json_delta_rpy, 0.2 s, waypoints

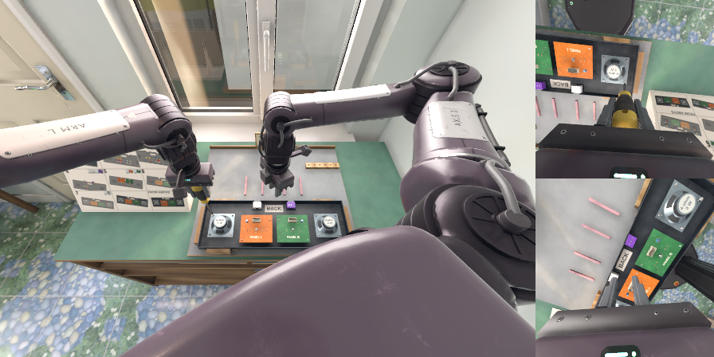R 403 -230 176, 0 1 -100, -100 0 0, 25. L 490 -20 202, 0 0 -100, 49 87 0, 32. Base. Head -30 55. Camera 119 -38 731, 49 -29 -82, -50 -87 0

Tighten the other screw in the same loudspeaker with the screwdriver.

{"right": {"position": {"x": -0.4, "y": -0.4, "z": 0.8}}, "left": {"position": {"x": -1.0, "y": -1.0, "z": -0.8}, "rotation": {"roll": 0.2, "pitch": 0.0, "yaw": 50.2}, "grip": 0.00}}
